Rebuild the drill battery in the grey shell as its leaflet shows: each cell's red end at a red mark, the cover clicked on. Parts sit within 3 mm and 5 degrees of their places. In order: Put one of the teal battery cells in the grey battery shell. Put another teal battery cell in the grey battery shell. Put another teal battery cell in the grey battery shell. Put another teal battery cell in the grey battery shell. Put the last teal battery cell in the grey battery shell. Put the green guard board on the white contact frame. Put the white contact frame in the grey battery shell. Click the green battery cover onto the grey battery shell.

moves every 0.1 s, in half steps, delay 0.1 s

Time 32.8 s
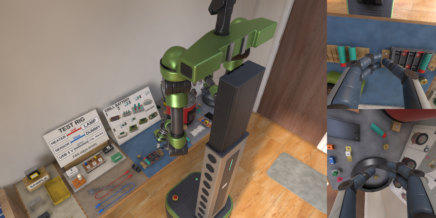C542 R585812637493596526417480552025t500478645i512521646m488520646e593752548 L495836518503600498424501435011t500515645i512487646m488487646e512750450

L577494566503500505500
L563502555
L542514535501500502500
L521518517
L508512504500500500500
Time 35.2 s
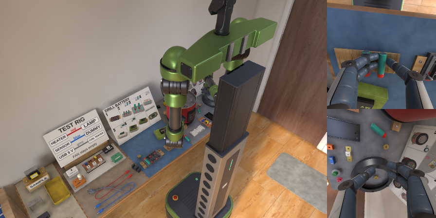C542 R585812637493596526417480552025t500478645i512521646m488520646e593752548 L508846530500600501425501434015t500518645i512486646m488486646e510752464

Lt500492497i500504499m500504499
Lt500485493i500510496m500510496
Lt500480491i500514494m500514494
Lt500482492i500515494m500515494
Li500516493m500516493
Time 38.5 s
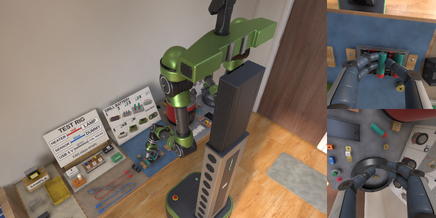C542 R585812637493596526417480552025t500478645i512521646m488520646e593752548 L475844501508600496425503434012t500515645i512487646m488487646e523749449

L500508500t500487495i500512495m500512495
L500506500t500496499i500504499m500504499
Lt500501500i500499500m500499500
Lt500502500i500498500m500498500
Lt500502499i500497500m500497500
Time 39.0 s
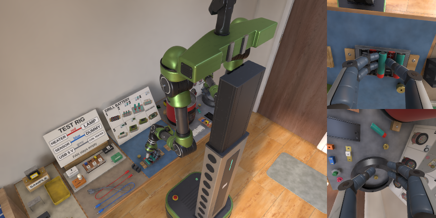C542 R585812637493596526417480552025t500478645i512521646m488520646e593752548 L475845501508600496425503434014t500517645i512486646m488486646e523749449

Lt500502500i500496500m500496500
Lt500502500
Lt500502501i500497501m500497501
hold
hold
L506474501t500502500i500498500m500498500
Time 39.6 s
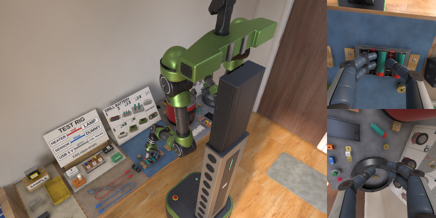C542 R585812637493596526417480552025t500478645i512521646m488520646e593752548 L475845501508600496425503434022t500520645i512481647m488481647e523749449

L514452510t500502500i500498500m500498500
L542448535501500502500
L571464561502500503500
L597482582503500505500
L606490591503500505500
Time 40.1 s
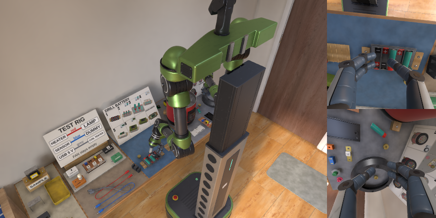C542 R585812637493596526417480552025t500478645i512521646m488520646e593752548 L485837510505600497425502434026t500522645i512479647m488479647e517749446

L611494595503500505500
L611494595503500505500
L606494591
L597496582504500502500
L574506561
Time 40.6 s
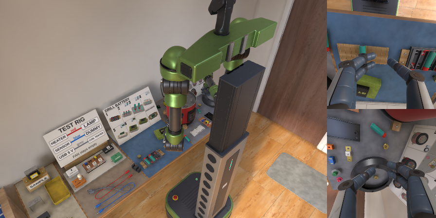C542 R585812638493596526417480552025t500478645i512521646m488520646e593752548 L510836532500600499425499434026t500522645i512479647m488479647e510752461

L547516538
L521516517
L509510506
L502504499500500500500
hold
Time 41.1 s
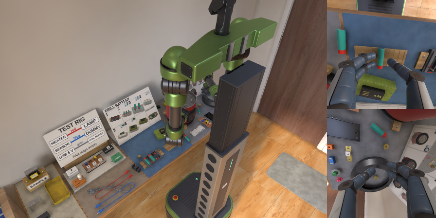C542 R585812637493596526417480552025t500478645i512521646m488520646e593752548 L514838535500600500425500434026t500522645i512479647m488479647e511752468

hold
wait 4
L502516499
L504532499503500501500
L506542498
L503540498
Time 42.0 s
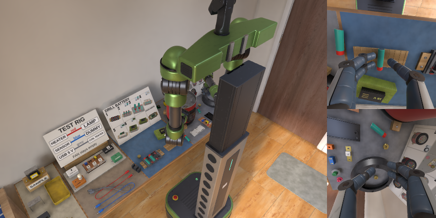C542 R585812637493596526417480552025t500478645i512521646m488520646e593752548 L514842535500600500425500434026t500522645i512479647m488479647e511752470

L501526497
L501514497
hold
hold
Lt500496500i500504500m500504500
Lt500495500i500505500m500505500
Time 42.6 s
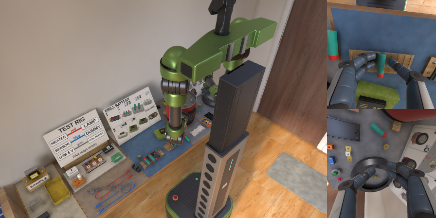C542 R585812637493596526417480552025t500478645i512521646m488520646e593752548 L515846535500600500425500434026t500522645i512479647m488479647e511752471

Li500505500m500505500
Lt500495500i500505500m500505500
Lt500495500i500505500m500505500
Lt500499500i500501500m500501500
Lt500492496i500506497m500506497
Lt500484493i500512495m500512495
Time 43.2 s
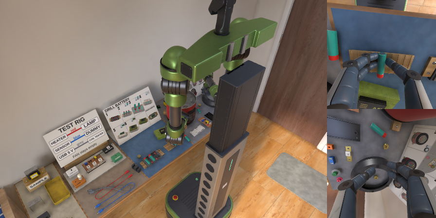C542 R585812637493596526417480552025t500478645i512521646m488520646e593752548 L515846535500600501425500434015t500516646i512485647m488485647e511752471

Lt500479490i500516493m500516493
Li500516493
Li500517493m500517493
hold
hold
L496472493
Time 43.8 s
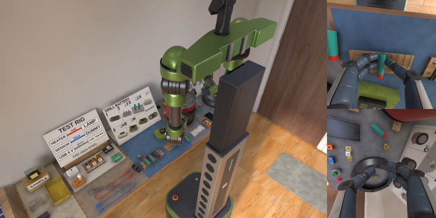C542 R585812637493596526417480552025t500478645i512521646m488520646e593752548 L515846535500600501425500434012t500514645i512485646m488485646e511752471

L486448486501500497500
L455446458502500492500
L422462429503500486500
L398478407503498483500
L389486398503498483500
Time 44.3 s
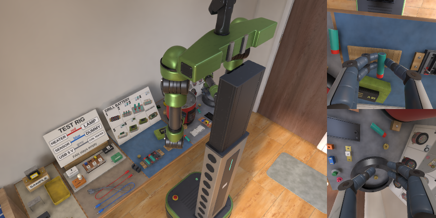C542 R585812638493596526417480552025t500478645i512521646m488520646e593752548 L506838528506600501425505434012t500514645i512485646m488485646e510751456

L393490400504498485500
L402492409503500486500
L426504432503500491500
L452516453501500494500
L476518475
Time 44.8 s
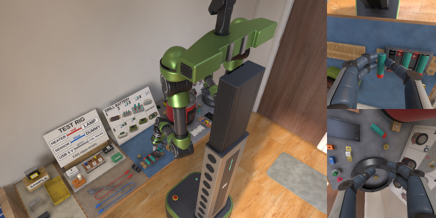C542 R585812637493596526417480552025t500478645i512521646m488520646e593752548 L485837510518598504427516434012t500514645i512485646m488485646e522749446

hold
hold
hold
hold
hold
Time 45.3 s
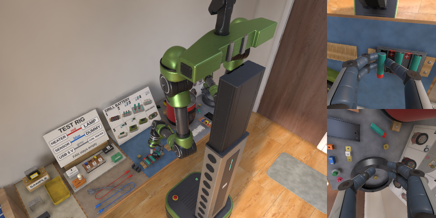C542 R585812637493596526417480552025t500478645i512521646m488520646e593752548 L483839508518598504427516434012t500514645i512485646m488485646e523749446

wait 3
L501510497501498502500
L501520497
L501526497
L499524498
L498516501
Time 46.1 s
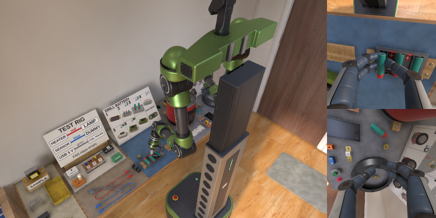C542 R585812637493596526417480552025t500478645i512521646m488520646e593752548 L483842508517598504427516433012t500514645i512485646m488485646e522749447

L497510502
L498506501
Lt500486494i500513495m500513495
L501502497t500495498i500505498m500505498
Lt500501500i500499500m500499500
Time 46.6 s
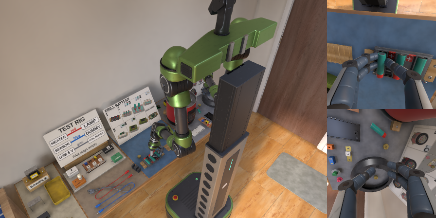C542 R585812637493596526417480552025t500478645i512521646m488520646e593752548 L483844508517598504427516433012t500514645i512485646m488485646e522749448

Lt500502500i500498500m500498500
L500500500t500503500i500497500m500497500
Li500497500m500497500
Lt500503500
Lm500498500
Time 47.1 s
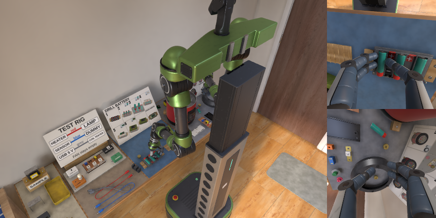C542 R585812637493596526417480552025t500478645i512521646m488520646e593752548 L483845508517598504427516433020t500519645i512482647m488482647e521749448

Lt500502501i500499500
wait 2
L507472503t500502500i500498500m500498500
L517450511501502502500
L549450537501504504500
L581470564500508507500
